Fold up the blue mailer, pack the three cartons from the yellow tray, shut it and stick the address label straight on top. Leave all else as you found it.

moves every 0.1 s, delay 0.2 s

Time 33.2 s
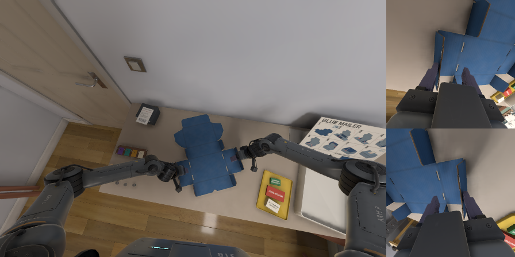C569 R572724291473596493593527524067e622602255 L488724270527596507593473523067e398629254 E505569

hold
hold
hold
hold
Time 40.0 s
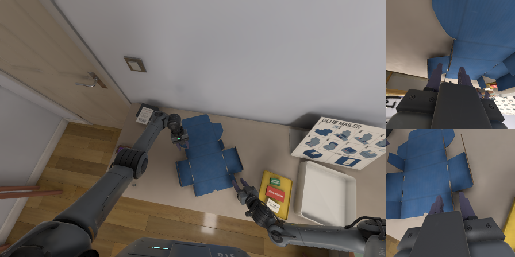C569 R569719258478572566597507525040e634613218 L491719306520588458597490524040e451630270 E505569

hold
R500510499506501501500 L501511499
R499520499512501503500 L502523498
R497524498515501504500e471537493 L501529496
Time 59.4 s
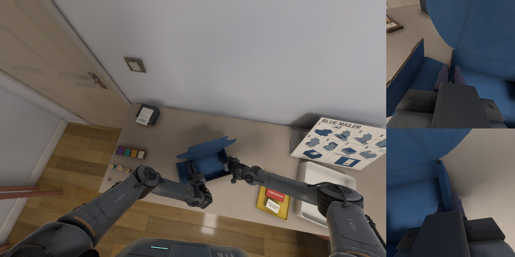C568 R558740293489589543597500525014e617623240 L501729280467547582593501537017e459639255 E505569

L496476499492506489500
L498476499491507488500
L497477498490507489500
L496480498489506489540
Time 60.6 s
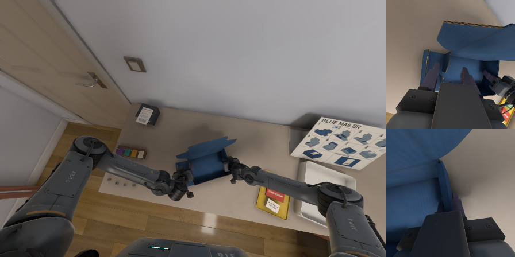C569 R558740292489589543597500525014e617623240 L496711277516585550593471520057e416619277 E505569

L491495498486505490500
L491495498487505491500
L492495497487505490500
L491498497488505490500
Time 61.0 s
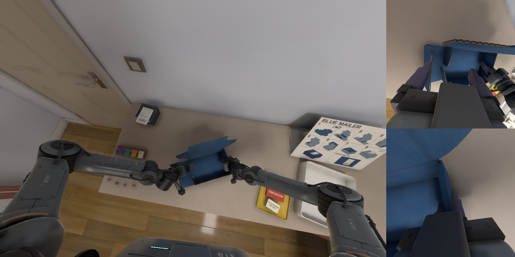C569 R558740292489589543597500525014e617623240 L493708276532590530590461520094e400613273 E505569

L488505496491504488500
L486512496496503486500
L483519495500502485500
L482524495503501484500
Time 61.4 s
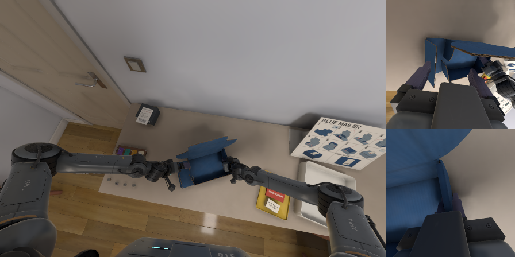C569 R558740292489589543597500525014e617623240 L488708275549586514584449521094e390607269 E505569

L486530496504500486500e498515483
L494533498503500490500e510520491
L507534501502500494500e520525497
L513532502e524525501
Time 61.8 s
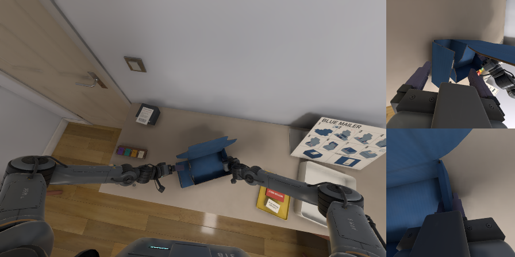C569 R558740292489589543597500525014e617623240 L482720273566573517571432518094e385611260 E505569

L517523503
L515512504
L508505502
hold
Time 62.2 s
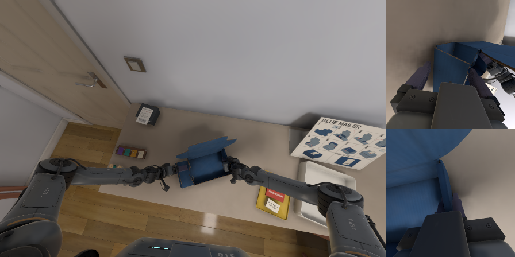C569 R558740292489589543597500525014e617623240 L488731275569571517569429517094e394621260 E505569

hold
hold
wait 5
L505491501500500499500
L511481502
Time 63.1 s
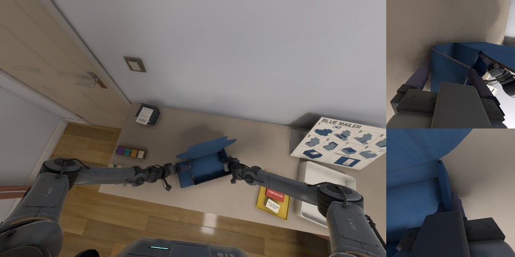C569 R558740292489589543597500525014e617623240 L489732275568571518569430517094e396622260 E505569

L515477504500500499500
R499504500503500501500 L517479504
L519482504e505496509
L522485505e509498510
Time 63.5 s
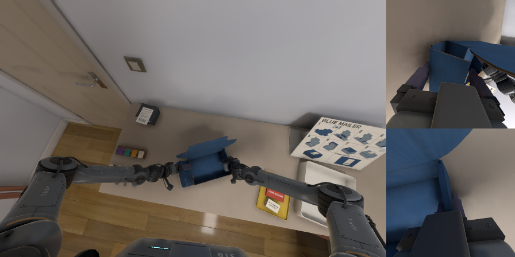C569 R558740292489589543597500525014e617623240 L493726276569570518568429517094e395620261 E505569

L526490505e513502509
L525494505e515505508
L516497503
hold
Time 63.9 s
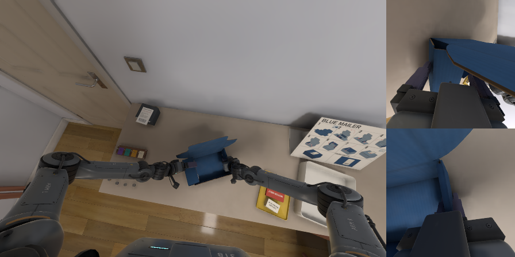C569 R558740292489590543597500525014e617623240 L502719278569570518568429517094e398620265 E505569

hold
L500501499500500499460
L500501499500500500460
L500500499500500500460
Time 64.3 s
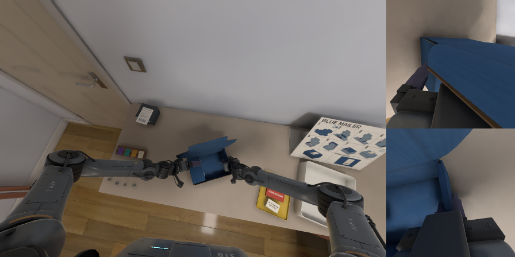C569 R558740292489589543597500525014e617623240 L506718279569570518568429517094e400620266 E505569

L500500500
L499500500500500500468
hold
R497504499
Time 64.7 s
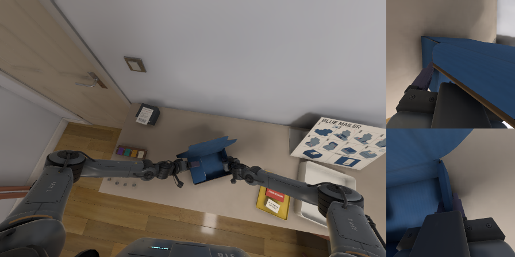C569 R559740293489589543597500525014e617623240 L506719279569570518568429517071e400620266 E505569

L506498500
L505499500500500499495
L503505499498500504500
L500511498497501511500
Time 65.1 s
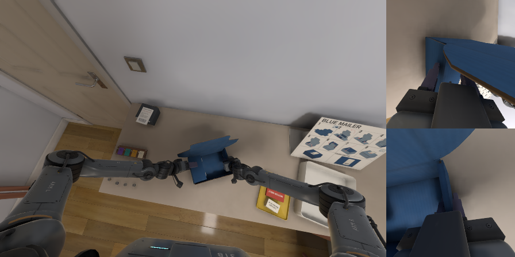C569 R559740293487589543597502525014e618622240 L505719279568571518569430518054e400620266 E505569

L498513498497500514500
L497512498497499515492e519499513
L497509499498499516500
L498507500499499516492
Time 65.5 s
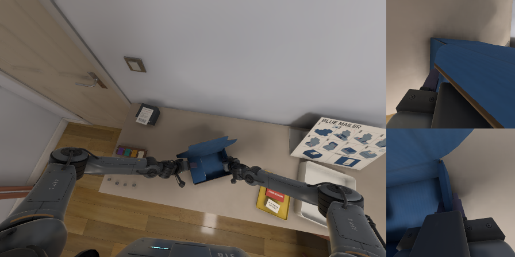C569 R559740292489589543597500525014e617623240 L504723279557581515579441520049e404620269 E505569

L497508500501498516500
L499509500504497516500e523512501
L498511499506497516500e523518493
L497511498507497516492e522521487
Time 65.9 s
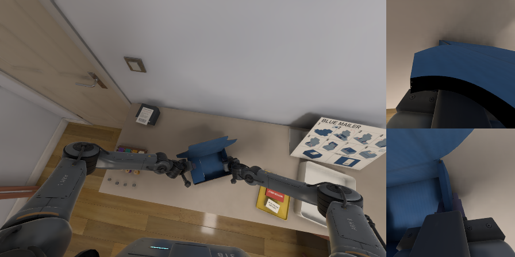C569 R559740292489589543597500525014e617623240 L503726278536592515590462522034e413621273 E505569

L497511499507497515500e521521485
L499511500508498513500e521521484
L497512499509498513500e520518484
L496513498510498513492e521515485
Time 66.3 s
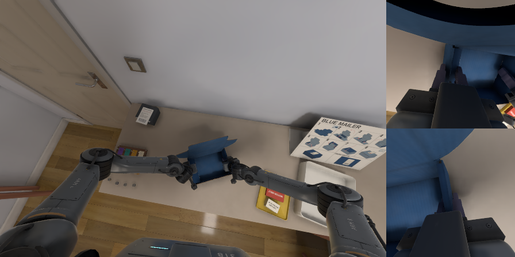C569 R559740292489590543597500525014e617623240 L502730278513596526595481524026e422629269 E505569

L494514498511499513500e524511490
L494517498511499511500
L495513498507500507500
L495507498
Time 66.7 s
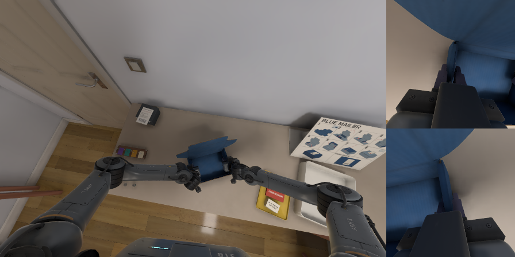C569 R558740292489590543597500525014e617623240 L501734278494592540597496524020e431636263 E505569

L495505499500500501490
L496504499500500501490
L497504499500500501492
L497503499500500501492
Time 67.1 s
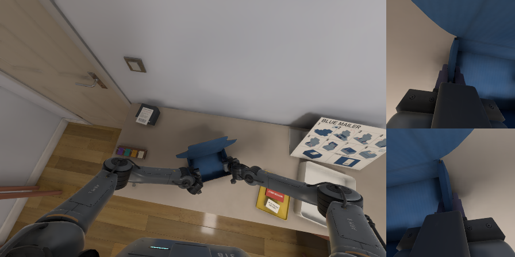C569 R558740292489590543597500525014e617623240 L501737278489588546597500525016e435636263 E505569

L497503499499501501493
hold
hold
hold
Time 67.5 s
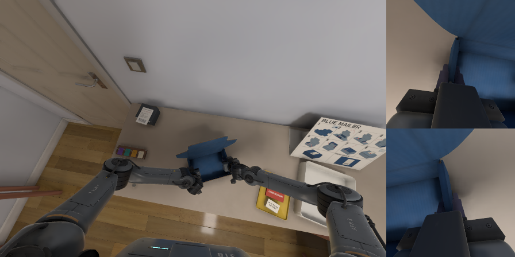C569 R558740292489590543597500525014e617623240 L500737278488588546597500525014e435637263 E505569

hold
hold
hold
hold
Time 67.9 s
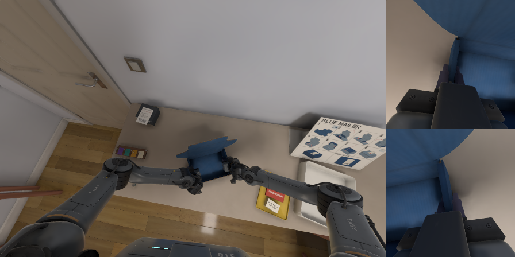C569 R558740292489590543597500525014e617623240 L500737278488588546597500525014e435637262 E505569

hold
L498503500
L498505500
L498508500
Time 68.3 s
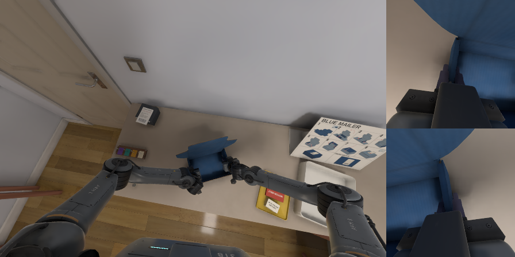C569 R558740292489590543597500525014e617623240 L500737278488588546597500525013e435637262 E505569

L498511500
L498513500499501500506
L498514500
hold
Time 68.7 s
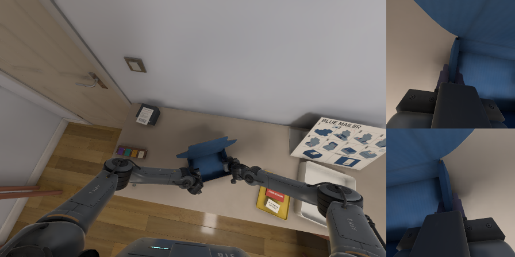C569 R558740292489590543597500525014e617623240 L500737278488588546597500525013e435637262 E505569

hold
L498513500
hold
L498511500500501500500
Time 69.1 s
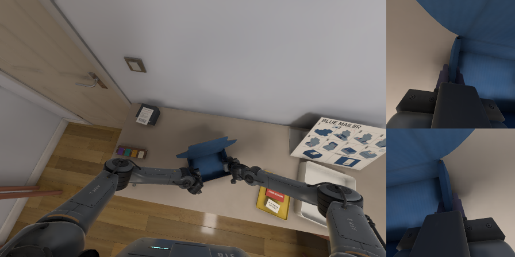C569 R558740292489590543597500525014e617623240 L500738278488588546597500526014e436637262 E505569

L498512500
L498513500
L498513500
L498513500
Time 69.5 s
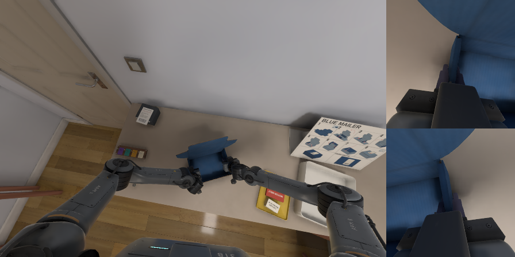C569 R558740292489590543597500525014e617623240 L500739278488589545597500525014e436637262 E505569

hold
L498513500501501501509
L498514500501501501490
L498514500502501500497
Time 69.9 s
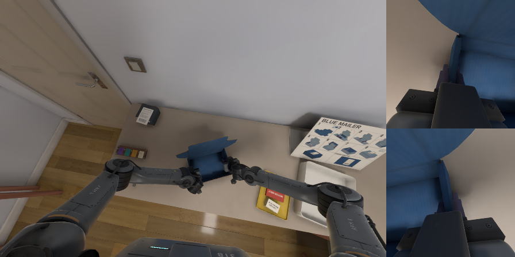C569 R558740292489590543597500525014e617623240 L500739278488589544597500525014e436637262 E505569

hold
hold
L497512500
L498513500
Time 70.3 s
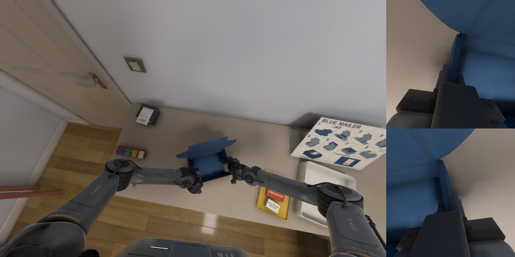C569 R558740292489590543597500525014e617623240 L501740277488589544597500526015e436637262 E505569

L498513500502501501493
L498513500502501501493
L498513500502501500497
hold
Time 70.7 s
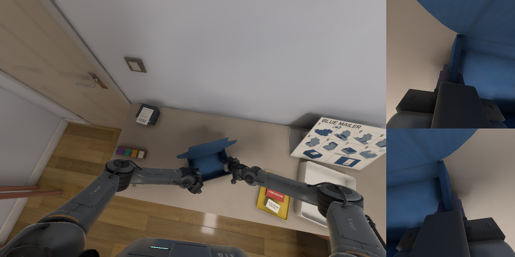C569 R558740292489590543597500525014e617623240 L500740277488589544597501526014e436637261 E505569

hold
L498513501502501501493
L497513501502501501497
hold
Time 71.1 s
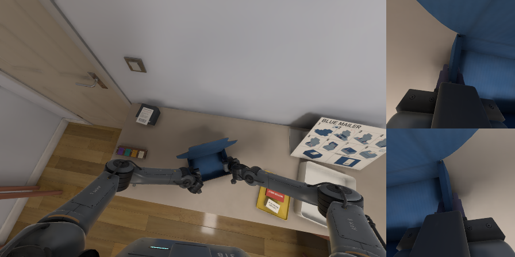C569 R558740292489589543597500525014e617623240 L501740277488589544597501526014e436637261 E505569

hold
R499501501503501501518 L497508501503501501518
R499498501 L498503501
R499495501 L498497500503501500500
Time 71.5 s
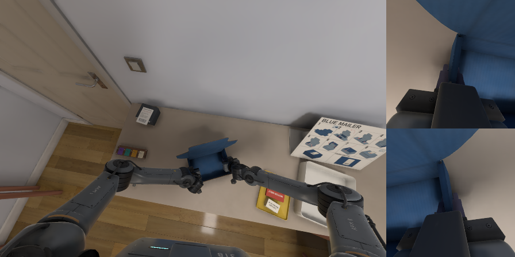C569 R558740292489589543597500525014e617623240 L500740277488589543597501526014e436637261 E505569

R499490500502500501500 L498490499502501500500
R501481496498500501500 L500479496499501499500
R504470493495500502500 L502469492497500496500
R506462490492500503500e523474498 L502462489495500493500
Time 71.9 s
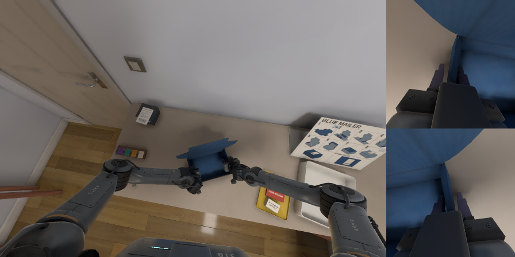C569 R558737292488589544597500525032e619622239 L500738277488589544597500525032e434637262 E505569

R506460487489500504500e523471499 L501459486492501491500e465501486
R508463488487499506500e521472498 L498461486491501489500
R510469489486498507500 L496468488492501488500
R507482493490499505500 L496482492496501492500
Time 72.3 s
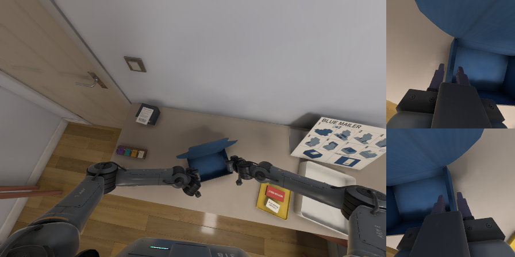C569 R560722288484593534597507525032e628611238 L501722272498593536597493524032e421637258 E505569

L498494498499500497500
hold
R500501500
hold
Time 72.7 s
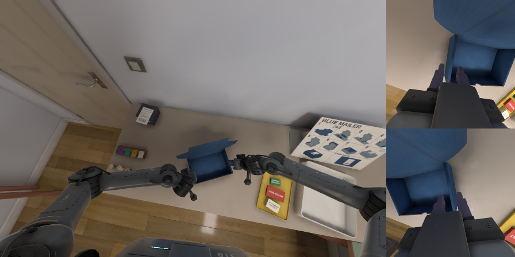C569 R563713285477595521595517524032e633604237 L500712269509595530596483524032e411636253 E505569

hold
L501501500
L501502500
hold
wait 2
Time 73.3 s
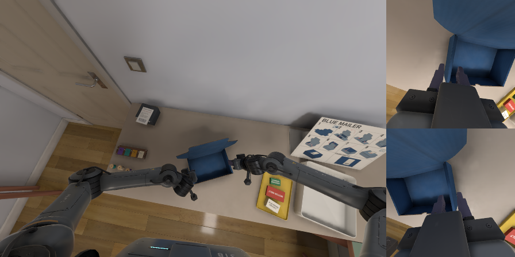C569 R563713285477595521595517524032e633604237 L500713269509595530596483524032e411636253 E505569

B499496502
B497486508
B495472517
B492458524
B490448529
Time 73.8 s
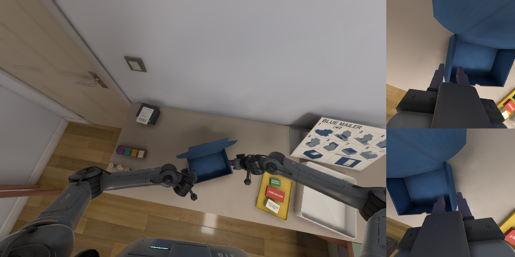C569 R562713285477595521595517524032e633604237 L499713269509595530596484524032e412636254 E505569

B490444532
L501500500 B491446532
L500500501500500500500 B492452528
B493463522
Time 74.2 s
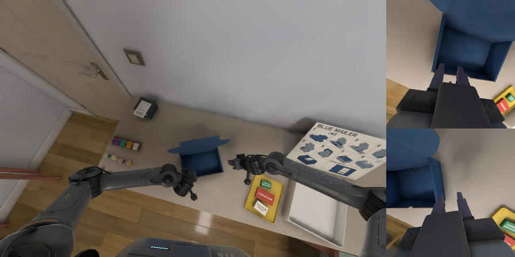C569 R563713284478595521595517524032e633604237 L500713268509595530596483524032e411636254 E505569

B495476514
B498490506
hold
hold
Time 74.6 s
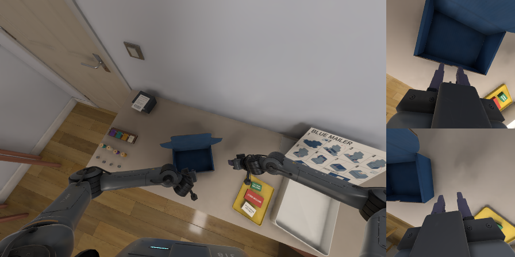C569 R563713285478595521595517524032e633604237 L500713268509595529596483524032e411636254 E505569

hold
hold
hold
hold
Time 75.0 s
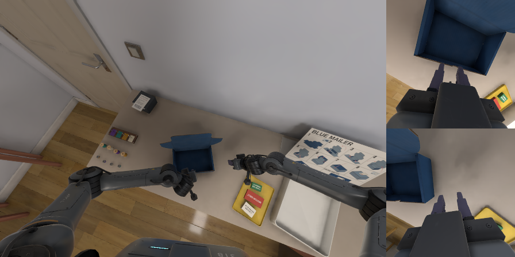C569 R563713285477595521595517524032e633604237 L500713269509595530596483524032e411636254 E505569

R507504479499495497525 L491496503503507499500
R513507457498489495500 L482493506505514498500
R515509448497487494500 L476493507505516498500
R516509449497487494500 L478493506505516497500
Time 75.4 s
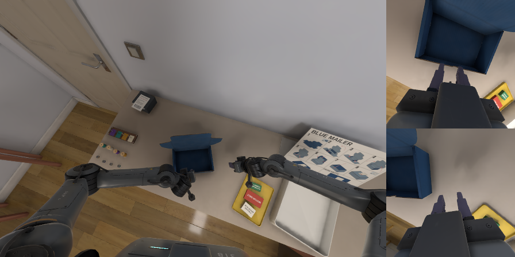C569 R565714278479596519594515529032e633604236 L498712270512594532597482517032e409633256 E505569

R516509451497487494500e508494485 L478492507506516497500e478460525
R516509450497487494500e507494486 L477492507506516498500e480463519
R516509450497487494500e507495485 L478492508506516498500e479469508
R516509449497488494500 L479492507506516497500e474476496
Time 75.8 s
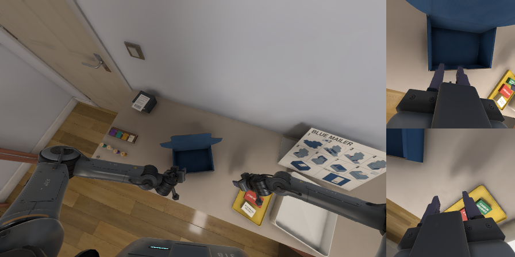C569 R572718256485598511588508547057e638601228 L488708273524591535597478491032e398616269 E505569

R515509450497488494500 L478492507506517497500e470481486
R515509450497487494500 L478492507506517498500e469484480
R515509451497487494500 L478492507506516498500e470484477
R516510455497488494500 L479492507506516497500e472484476
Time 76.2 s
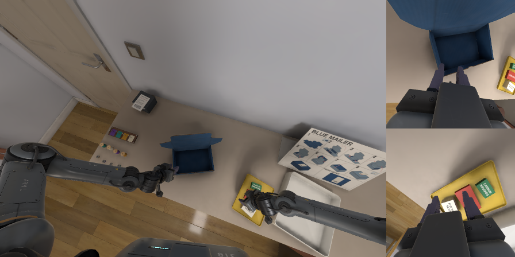C569 R579722234493600504577503563057e641600221 L478705276536586535591476465032e387605268 E505569

R515515473498492496500 L478492507506516497500e475483477
R513519491499496498500 L478492507506516498500e479482481
R508514500500498499500 L478492508506516498500
L479492508506516497500
